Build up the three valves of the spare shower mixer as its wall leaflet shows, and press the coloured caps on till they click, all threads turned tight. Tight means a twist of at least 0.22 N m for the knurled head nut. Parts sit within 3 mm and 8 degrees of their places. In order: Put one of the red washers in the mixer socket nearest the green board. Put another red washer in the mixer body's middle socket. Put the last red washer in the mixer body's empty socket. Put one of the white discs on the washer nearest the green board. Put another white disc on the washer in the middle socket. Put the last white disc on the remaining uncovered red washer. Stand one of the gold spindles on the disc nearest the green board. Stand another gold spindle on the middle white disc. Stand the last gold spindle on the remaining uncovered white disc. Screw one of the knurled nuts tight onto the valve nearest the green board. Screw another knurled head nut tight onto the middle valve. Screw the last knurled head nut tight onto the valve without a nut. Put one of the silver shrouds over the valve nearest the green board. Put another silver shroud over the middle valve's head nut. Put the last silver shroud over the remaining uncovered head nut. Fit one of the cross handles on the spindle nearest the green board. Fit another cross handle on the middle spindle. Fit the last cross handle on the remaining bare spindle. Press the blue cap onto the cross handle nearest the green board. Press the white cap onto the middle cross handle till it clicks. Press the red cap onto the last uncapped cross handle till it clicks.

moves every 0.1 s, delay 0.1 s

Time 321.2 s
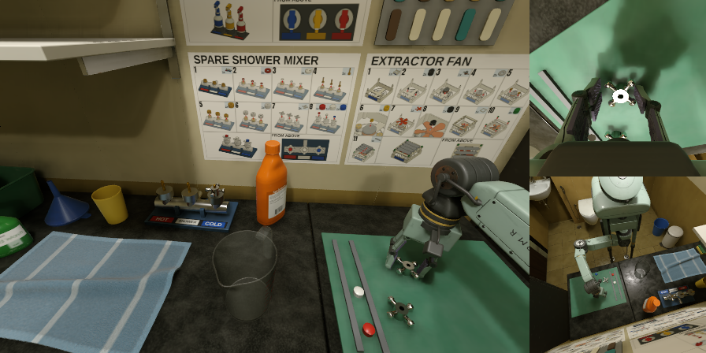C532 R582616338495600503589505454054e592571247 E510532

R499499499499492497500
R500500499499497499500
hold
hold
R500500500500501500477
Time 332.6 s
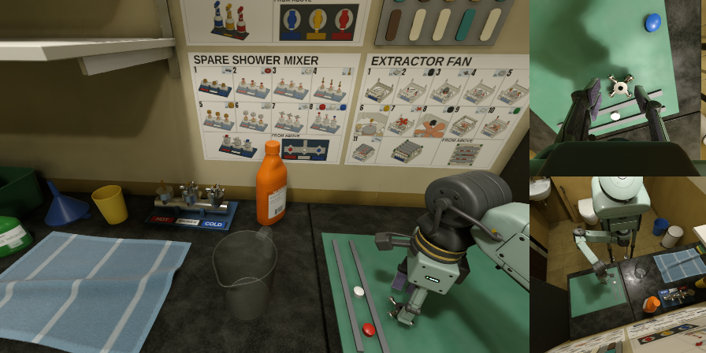C532 R567611313500600500455500411055e589564226 E510532

R500510500
R500505500
R500502500
R500501500
R500501500500501500476
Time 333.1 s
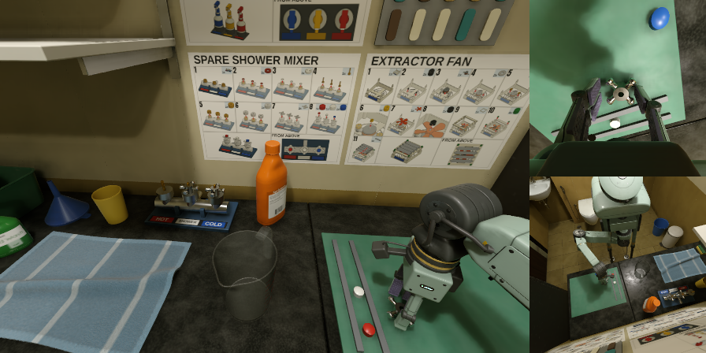C532 R567616313500600500455500411055e589566225 E510532

hold
hold
hold
hold
hold
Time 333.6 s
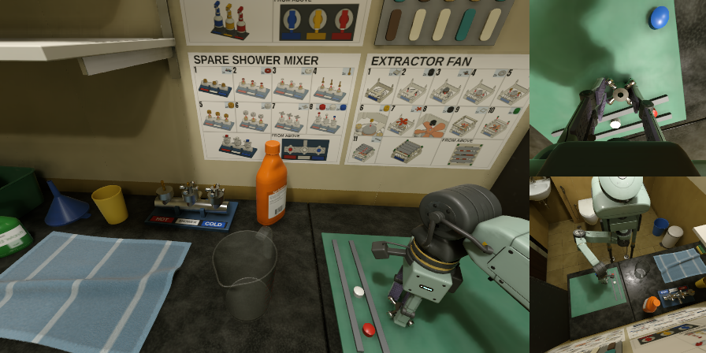C532 R567616313500600500455500411038e589566225 E510532

hold
R500500500500500500492
hold
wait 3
R500493500
R499484501
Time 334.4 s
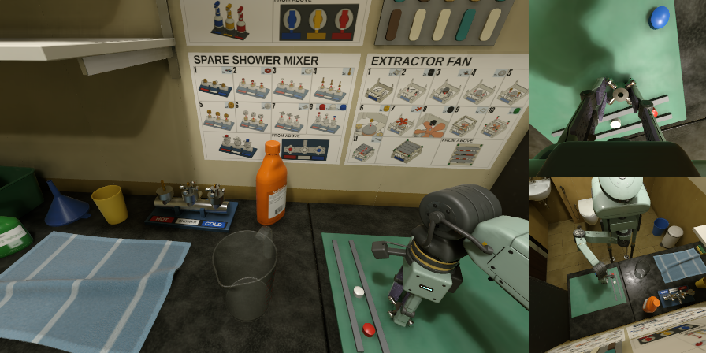C532 R567616313500600500455500411038e589565225 E510532

R495471504
R490462509500499500500
R481457516499498500500
R473460523499496500500
R467464528500491500500
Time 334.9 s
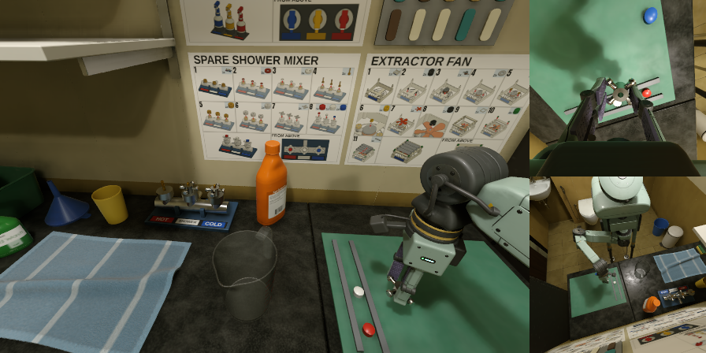C532 R563600317500600500456500410038e588557231 E510532

R464469531500487500500
R461473533500485500500e491479546
R460478533501485500500
R460481532501485500500
R458482533500485500500
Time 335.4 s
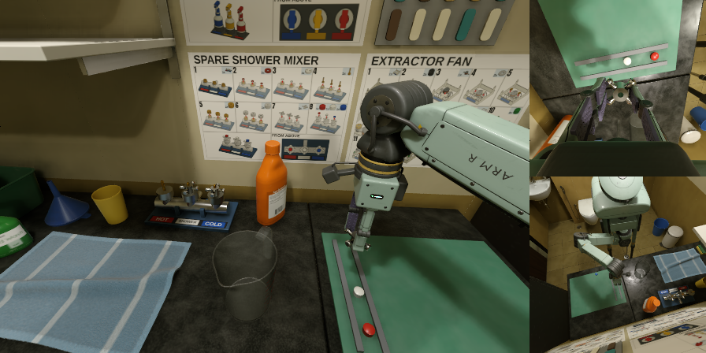C532 R543584333500600500477500403038e584545255 E510532

R456485531500485500500
R453488529501485501500
R451491526501485501500
R449494523501486500500e476500545
R448497519501489500500e475506545
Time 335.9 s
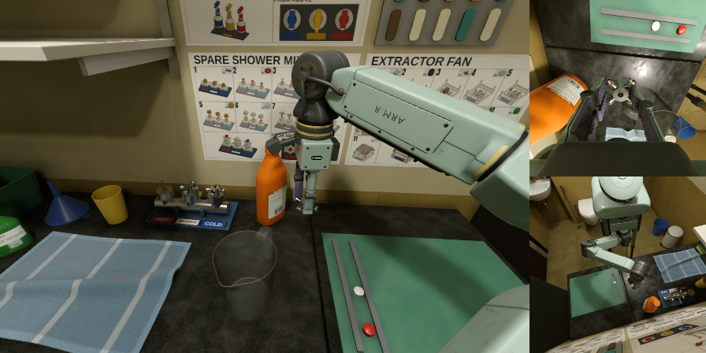C532 R518576349500600499505499400038e573540281 E510532

R446500515500493500500e472503541
R445504512500496501500e471498534
R444507509501496501500
R444510505501496500500e470505532
R446512502501497500500e470513533
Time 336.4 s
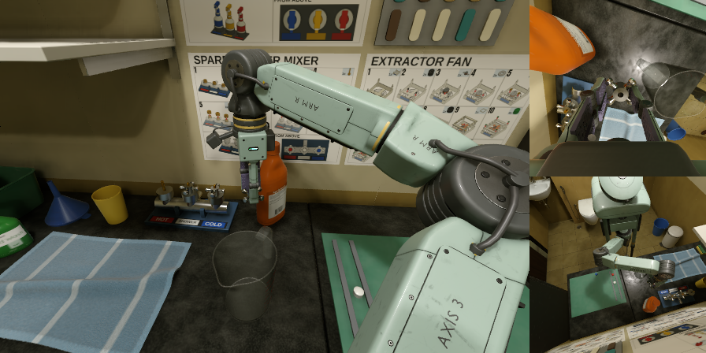C532 R489577357500600499519499402038e557540302 E510532

R446514500500497501500
R444515500500497501500
R446514502501497501500
R446513505501497500500
R447511510500497500500
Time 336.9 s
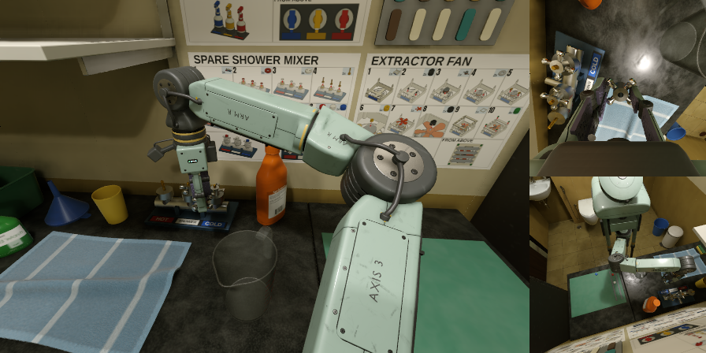C532 R459585357500600500525500403038e538544318 E510532

R447509517500495501500
R452506526501490501500
R457502534501485501500
R466496543501483501500
R475493548501483501500
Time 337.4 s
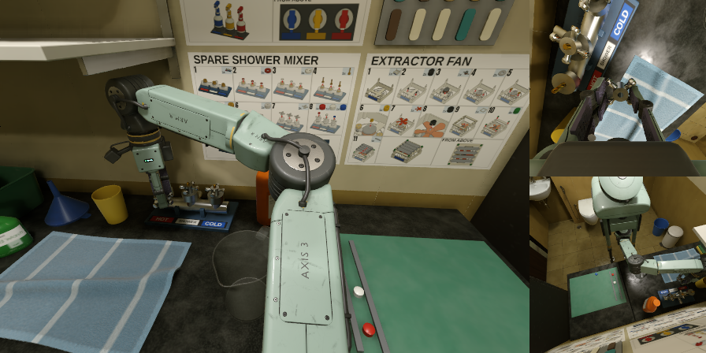C532 R430588370500600499542499409038e504549328 E510532

R484493546501485500500
R490494540502488500500
R494497531502492500500
R497503521502496500500
R499505511
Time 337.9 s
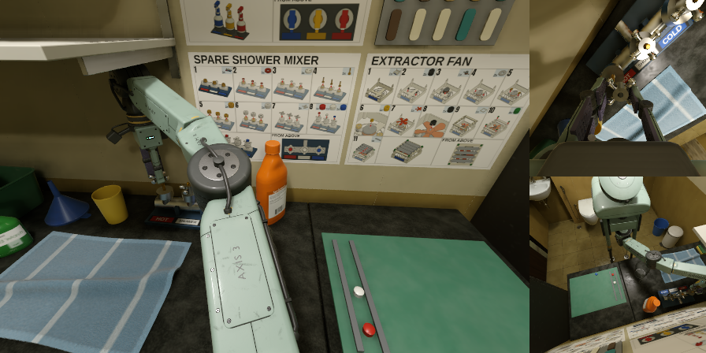C532 R422586390500600499561499421038e478553326 E510532

R501502505
hold
hold
hold
R501502500
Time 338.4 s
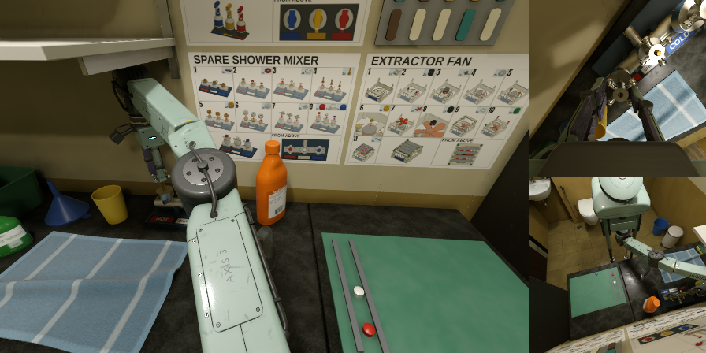C532 R422587392500600500561500421038e477553325 E510532

R501504500
R501509500
R500513500
R500515500
R500515500
